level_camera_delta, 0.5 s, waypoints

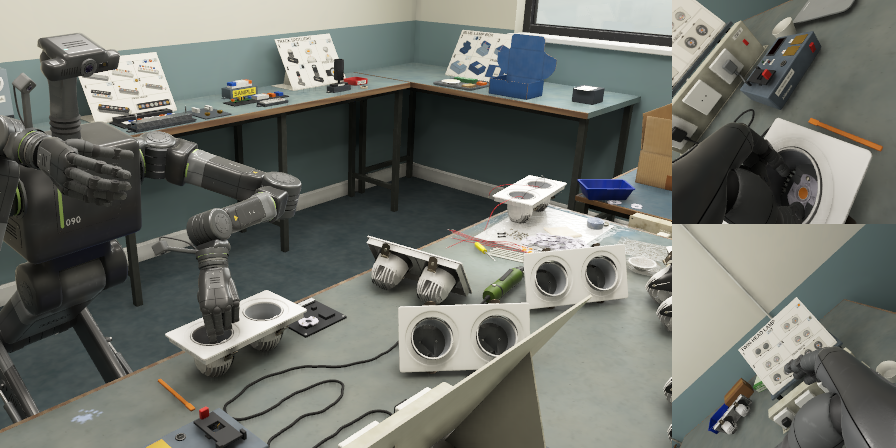R -338 331 1072, 95 21 22, 22 4 -98, 96, tips 15 -12 123, 21 106 124, 4 106 125, -13 107 122, -28 104 102. L -244 732 1210, 0 100 -1, -25 1 97, 19, tips 15 -22 124, 15 -68 126, 7 -44 68, -10 -41 61, -21 -40 55. Base. Camera 1572, 0 37 93, 100 -1 0

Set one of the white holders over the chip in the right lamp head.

R500500500500500500500 L500469500500500500502t500500500i500498500m500500502r500500502l500500502 B500500500
